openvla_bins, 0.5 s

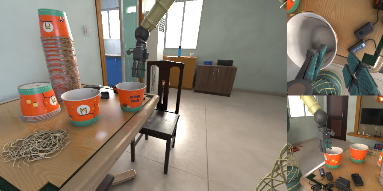R -31 -127 794, -9 98 17, 43 -12 90, 48. Camera 1101, 1 -94 -35

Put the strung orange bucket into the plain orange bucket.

126 157 130 130 127 128 92
